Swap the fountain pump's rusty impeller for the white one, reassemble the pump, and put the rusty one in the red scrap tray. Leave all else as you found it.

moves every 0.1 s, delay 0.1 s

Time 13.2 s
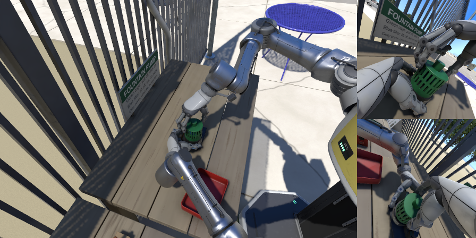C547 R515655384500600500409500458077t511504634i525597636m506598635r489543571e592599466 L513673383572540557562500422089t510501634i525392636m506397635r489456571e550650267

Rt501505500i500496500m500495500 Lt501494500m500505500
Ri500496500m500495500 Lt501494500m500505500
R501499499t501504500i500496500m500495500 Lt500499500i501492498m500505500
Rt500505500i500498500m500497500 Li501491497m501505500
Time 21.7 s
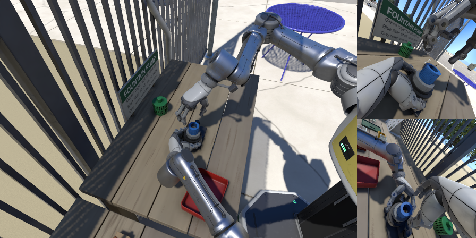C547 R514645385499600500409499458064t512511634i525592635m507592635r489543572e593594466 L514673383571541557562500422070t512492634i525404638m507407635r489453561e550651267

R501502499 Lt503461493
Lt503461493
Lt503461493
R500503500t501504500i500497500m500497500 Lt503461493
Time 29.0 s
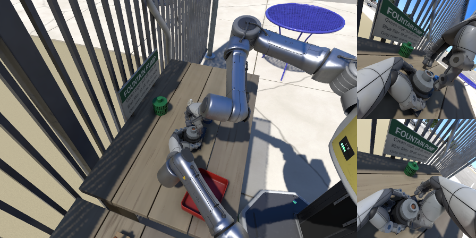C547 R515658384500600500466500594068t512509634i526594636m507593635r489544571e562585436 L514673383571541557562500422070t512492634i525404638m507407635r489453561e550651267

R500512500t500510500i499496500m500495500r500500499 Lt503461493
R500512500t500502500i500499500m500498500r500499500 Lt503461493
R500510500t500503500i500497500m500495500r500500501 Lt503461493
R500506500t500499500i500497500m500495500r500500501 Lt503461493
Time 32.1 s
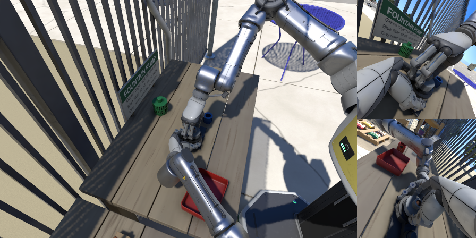C547 R515665384500600499444499417050t513517634i527582635m507584635r489547560e583562451 L514673383571541557562500422070t512491634i525403638m507406635r489453561e550651267

R500499501501484499500t503536491 Lt503462493
R500499501501479499500t503536491 Lt503461493
R500499501500466500500t503536491e487535501 Lt503461493
R500499501500455500500t503536490 Lt503461493
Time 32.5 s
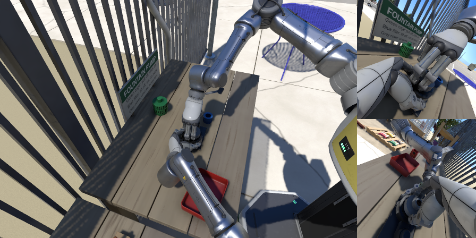C547 R515665384500600501468501405050t513517634i527582635m507584635r489547560e582573455 L514673383571541557562500422070t512491634i525403639m507406635r489453561e550651267

R499499500500450499500t503536490 Lt503461493
R499499500500449499500t503536490e466525472 Lt503461493
R500499500500449500500t503536490 Lt503461493
R500499500501449500500t503536491i496480496e468513464 Lt503461493
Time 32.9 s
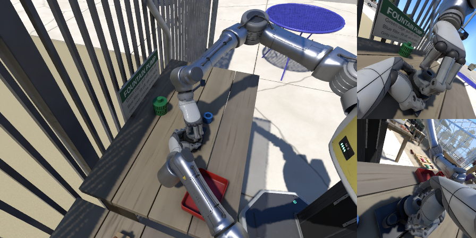C547 R515664384500600499539500408050t513517634i527582635m507584635r489547560e572586448 L514673383571541557562500422070t512492634i525404639m507407635r489453561e550651267

R499499501502449499500t503536490 Lt503461493
R499499500502449499500t503536490e474504461 Lt503461493
R500499500501449500500t503536490e478501465 Lt503461493
R500499500501449500500t503536490e483501470 Lt503461493
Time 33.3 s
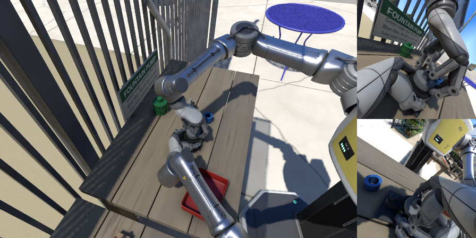C547 R515664384500600499592500461050t513517634i526583636m507584635r489547560e560589433 L514673383571541557562500422070t512492634i525404639m507407635r489453561e550651267

R499499500502449500500t503536490e486498473 Lt503461493
R500499500502453501500t503536490e490495480 Lt503461493
R500499499501465501500t503536490e494494487 Lt503461493
R500499500501479500500t503536490e496493490 Lt503461493
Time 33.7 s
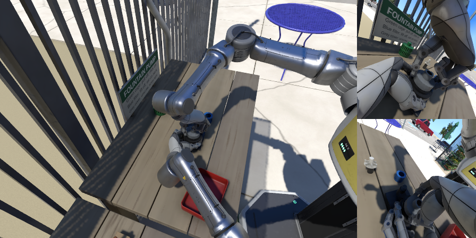C547 R515664384500600499597500526050t513517634i526583636m507584635r489547560e555588424 L514673383571541557562500422070t512492634i525404639m507406635r489453561e550651267

R500499500501490500500t503536490 Lt503461493
Rt503536490 Lt503461493
Rt503536490 Lt503461493
Rt503536490 Lt503461493
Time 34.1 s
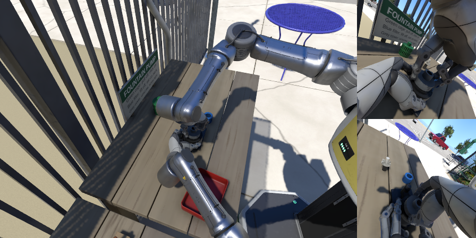C547 R515664384501600500586499552050t513517634i526583636m507584635r489547560e554585422 L514673383571541557562500422070t512492634i525404639m507407635r489453561e550651267

R500500500500500500500t503536490 Lt503461493
Rt503536490 Lt503461493
Rt503536490 Lt503461493
Rt503536490 Lt503461493
Rt502528494i498485497m500487497 Lt503461493
Rt500510499i499495499m500495499 Lt503461493
Rt500499500i500501500m500501500 Lt503461493
Lt503461493
Lt503461493
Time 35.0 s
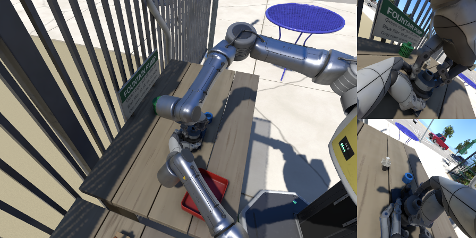C547 R515664384501600499586499552053t513515634i526584636m507585635r489547560e554585422 L514673383571541557562500422070t512491634i525404639m507406635r489453561e550651267

Rt500500499i499500500m500501500 Lt503461493
Rt500498500i500502500m500502500 Lt503461493
Rt499495500i500505500m500506500r500498503 Lt503461493
Rt499497500i500505500m500504500r500497507 Lt503461493
Rt500500501i500502500m500501500r500497507 Lt503461493
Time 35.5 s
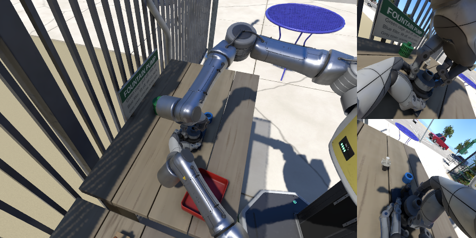C547 R515664384501600500586499552060t512512634i526587636m507589635r489546561e554586421 L514673383571541557562500422070t512491634i525403639m507406635r489453561e550651267

Rt500502500r500499506 Lt503461493
Rm500498500r500500504e500506501 Lt503461493
R501500501500500501500r500500503e500516505 Lt503461493
R501500501500501501500t500499500i500501500m500501500e501518506 Lt503461493
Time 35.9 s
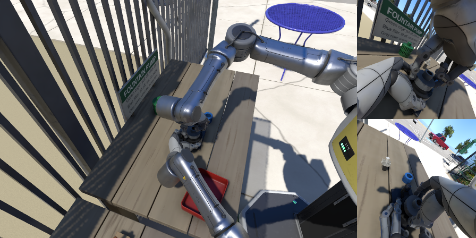C547 R515664384501600500586499552061t512512634i526589636m507590635r489544569e554586422 L514673383571541557562500422070t512491634i525403639m507406635r489453561e550651267

R500500501500507500500t500498500i500502500m500503500e500512502 Lt503461493
R500500500500515500500 Lt503461493
R500500500500528500500 Lt503461493
R500500501500542500500t500499500 Lt503461493
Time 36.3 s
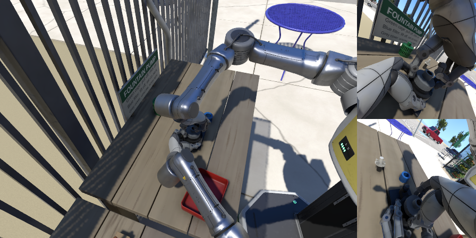C547 R515664384500600500593500536064t512511634i526591636m507592635r489544571e555591424 L514673383571541557562500422070t512491634i525403639m507406635r489453561e550651267

R500500501500549500500e508502515 Lt503461493
R501500501499550500500 Lt503461493
R500499501499550500500e517498527 Lt503461493
R500500502499551500500 Lt503461493
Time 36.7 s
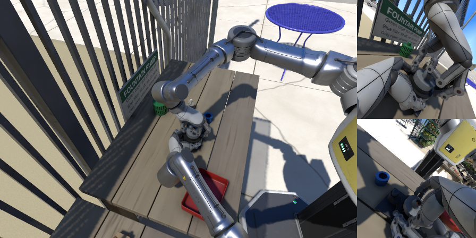C547 R515664384500600501594501465062t512513634i526591636m507592635r489544571e559592431 L514673383571541557562500422070t512491634i525403639m507406635r489453561e550651267

R500500502499551500500t499496500e525493533 Lt503461493
R500500501499551500500 Lt503461493
R500499501499551500500t499496500e530489532 Lt503461493
R501500501499551500500t500499500 Lt503461493
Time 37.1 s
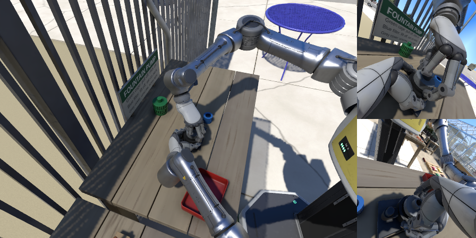C547 R515664384500600501543501410066t512509634i526591636m507592635r489544571e569588445 L514673383571541557562500422070t512491634i525403639m507406635r489453561e550651267

R501500501499550501500t500501500e528478522 Lt503461493
R500500501499549502500 Lt503461493
R500499499499539502500e516467504 Lt503461493
R501499498499528501500 Lt503461493
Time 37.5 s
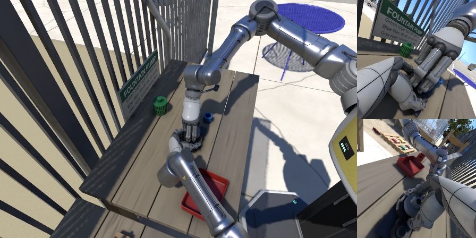C547 R514665385501600501471501404066t512510634i526591636m507592635r489544571e581578456 L514673383571541557562500422070t512491634i525404639m507406635r489453561e550651267

R500499499499522501500 Lt503461493
R500499500500520501500 Lt503461493
R502500500500519500500e502490498 Lt503461493
R504501498499523500500 Lt503461493
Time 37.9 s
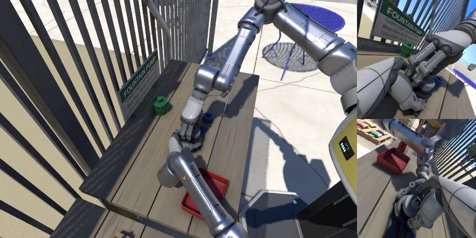C547 R514664384500600501443501418065t512510634i526591636m507592635r489544571e584566453 L514673383571541557562500422070t512492634i525404639m507406635r489453561e550651267

R503501499499531500500 Lt503461493
R500500502500537501500 Lt503461493
R499499501500543501500e496528504 Lt503461493
R499499499500548501500 Lt503461493
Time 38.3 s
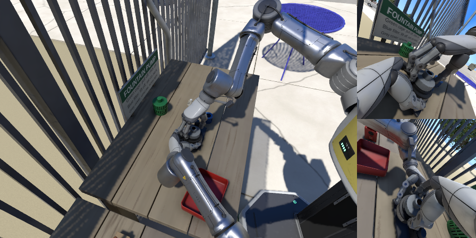C547 R515664384501600501409501458065t512510634i526591636m507592635r489544571e587578460 L514673383571541557562500422070t512492634i525404639m507407635r489453561e550650267

R498500499500550501500m499500500 Lt503461493
R499501501500551500500e467509474 Lt503461493
R499501501501551500500 Lt503461493
R500501500501551499500m499503501e462504463 Lt503461493
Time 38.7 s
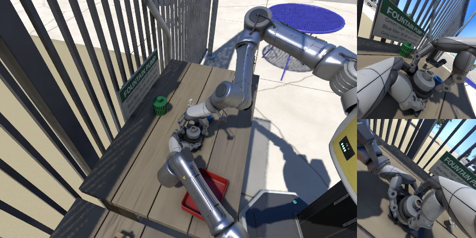C547 R515664384500600498405500531064t512510634i526590636m507590635r489544571e579585455 L514673383571541557562500422070t512492634i525403639m507407635r489453561e550650267

R500501501501551499500 Lt503461493
R500501501502550499500t500502500i499499500m500498500e468503462 Lt503461493
R501501500502539498500t501505501i499495500m500495500 Lt503461493
R501500499501525498500m500495500 Lt503461493
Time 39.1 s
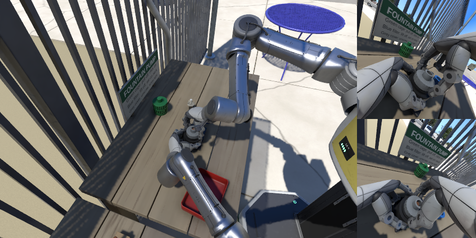C547 R514664384499600499451500587062t512511634i526587636m506591636r489544571e565586440 L514673383571541557562500422070t512491634i525403639m507406635r489453561e550651267

R501500500501513499500t501505500i500495500m500495500 Lt503461493
Ri500500499m500495500 Lt503461493
Rt500498500m500494500 Lt503461493
Rt500504499i500496499m500498499 Lt503461493
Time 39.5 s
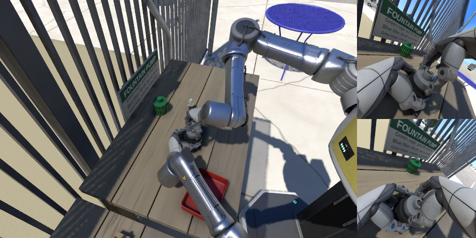C547 R515664384499600500466500594054t513515634i526585635m506585636r489544571e561587435 L514673383571541557562500422070t512491634i525403639m507406635r489453561e550651267

Rt501519497i499489499m500492497r500500498 Lt503461493
R501500500t503532493i498483498m500485495r500500497 Lt503461493
Rt503535491i498481497m500482495r500500497 Lt503461493
Rt503536491i498480496m500481495r500500497 Lt503461493
R500499500500499499500t503536491i498480496r500500497 Lt503461493
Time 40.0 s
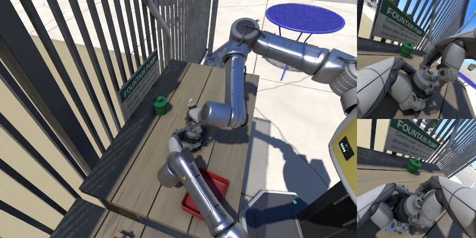C547 R515664384500600500466500594050t513517634i526584635m507584635r489544568e561587435 L514673383571541557562500422070t512491634i525403639m507406635r489453561e550651267

R500499500500493499500t503536491m499482495r500500497 Lt503461493
R500499500500484500500t503536490r500501497 Lt503461493
R500498500499470500500t503536490r500501497 Lt503461493
R501498501499457500500t503536490r500501497e524495530 Lt503461493
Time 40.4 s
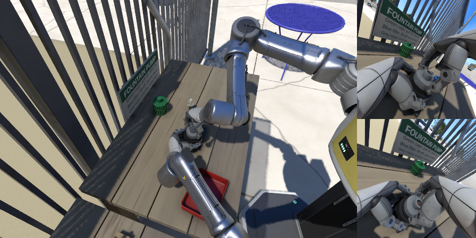C547 R515664384500600500450500586050t513517634i526583635m506583635r489544564e563587437 L514673383571541557562500422070t512491634i525403639m507406635r489453561e550651267

R501498501499451501500t503536490 Lt503461493
R500497500500450501500t503536490r500501498e533495534 Lt503461493
R500497500500449500500t503536490 Lt503461493
R500497500499449500500t503536490r500501499 Lt503461493
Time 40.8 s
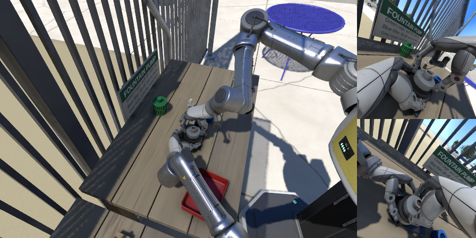C547 R515664384500600501405500530050t513517634i526583635m506583635r489545561e574585451 L514673383571541557562500422070t512492634i525404639m507406635r489453561e550651267

R500497501499450500500t503536490e531490523 Lt503461493
R501497501499451500500t503536490 Lt503461493
R500497500499455500500t502535491 Lt503461493
R500497500498460499500t502535491e500467491 Lt503461493
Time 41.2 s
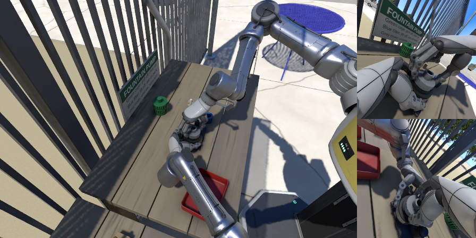C547 R515664384500600501410501456050t513517634i526584635m506584635r489546560e587581460 L514673383571541557562500422070t512492634i525404639m507407635r489453561e550651267

R501497500499465499500t502536491 Lt503461493
R500497500500473500500t502535491 Lt503461493
R499497501500480500500t502535491e488473480 Lt503461493
R499497501500482500500t502535491 Lt503461493
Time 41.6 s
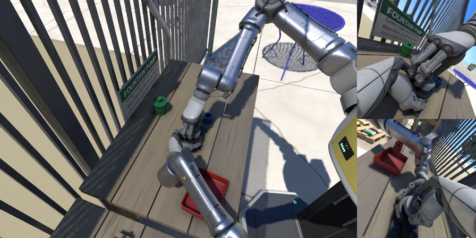C547 R515664384500600500438500422050t513517634i526584635m506583635r489546560e585566454 L514673383571541557562500422070t512492634i525404639m507407635r489453561e550651267

R500497500501481500500t502535491 Lt503462493
R500497500501480500500t502536490 Lt503462493
R500497499501472500500t502536490 Lt503462493
R500497498500459500500t502536490 Lt503462493
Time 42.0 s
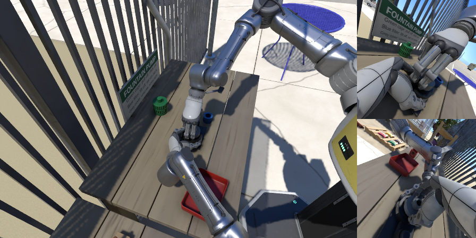C547 R515664385500600501467500405050t513517634i526583635m506583635r489546560e583571455 L514673383571541557562501422070t512491634i525403639m507406635r489453561e550650267

R500497498500451499500t502536490 Lt503462493
R500497498500449499500t502537490 Lt503462493
R500497497500449499500t502537490m500484495e465523469 Lt503462493
R500497497501449499500t502537490 Lt503462493
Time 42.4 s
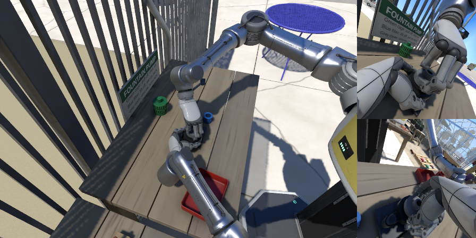C547 R515664385499600500538500408050t513516634i526583635m506582635r489546560e574586451 L514673383571541557562501421070t512491634i525403639m507406635r489453561e550650267

R500497497501449500500t502537490e466511461 Lt503462493
R500497498501449500500t502537490e469505460 Lt503462493
R500497498501449500500t502537490e473500461 Lt503462493
R500497498502449500500t502537490 Lt503462493
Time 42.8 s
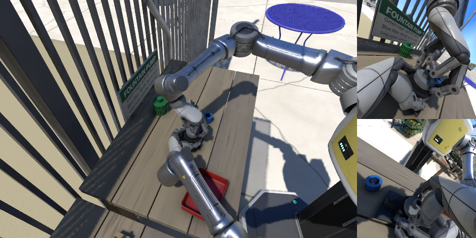C547 R515664385500600499588500452050t513516634i526583635m507583635r489546560e562590436 L513673383571541557562501421070t512491634i525403639m507406635r489453561e550651267

R500497497502449500500t502537490e484494469 Lt503462493
R500497498501450500500t502537490e487488473 Lt503462493
R500497498501459500500t502537490 Lt503462493
R500497498502472501500t502537490e495493488 Lt503462493
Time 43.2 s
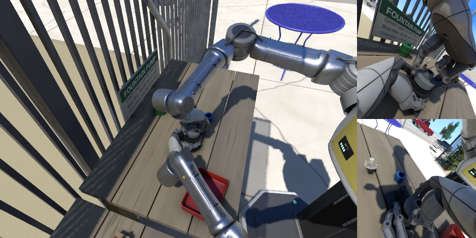C547 R515663384500600499594500533050t513517634i526583635m507583635r489546560e556587425 L513673383571541557562501421070t512491634i525403639m507406635r489453561e550650267

R500499498501485501500t502536490 Lt503462493
R500499498501494500500t502536490 Lt503462493
Rt502536490 Lt503462493
Rt502536490 Lt503462493
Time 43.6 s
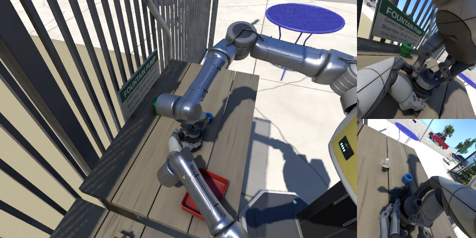C547 R515663384501600500586500551050t513517634i526583635m507583635r489546560e555585422 L514673383571541557562501421070t512491634i525403639m507406635r489453561e550650267

Rt502536490 Lt503462493
R500492499t502536490 Lt503462493
R500482499t502536491e501489498 Lt503462493
R501477499500505501500t502536491 Lt503462493
R500478500501512500500t502536491e503485498 Lt502466495m499519497
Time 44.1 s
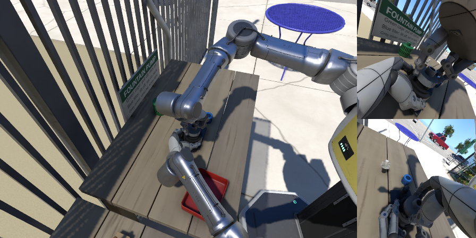C547 R515659384500600499586500552050t513517634i526583635m507583635r489546560e555582422 L514673383572541557562501421070t512491634i525403639m507406635r489453561e550650267

R502482504501524500500t502536491i498480496e504486501 L500503498t501485499i500503500m500509499
R505483508500536500500t502536490e509488512 L500501498t500501500i500501500m500501500
R515489520500543500500t502536490e519492531 L500500498i500499500m499500500
R525495533500546500500t502536491e531493547 L500498498m500499500
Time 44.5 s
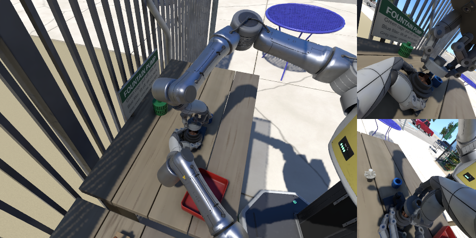C547 R516651386500600500598500519050t513517634i526583635m507583635r489546560e558576425 L514673383572541557562500421072t512492634i525402638m508405635r489453561e550650267

R531499540499547500500t502536491e541495555 L500497499t500499500i500499500
R533499541499546499500t502536491e549495555 Lt500501500m500498500
R533500542500546499500t502536491e555494551 Lt499504500i500498500m500494500r500501502
R532500541500547500500t502536491e560494546 L501499498500500500500t498510499i500493498m500491500r500500504
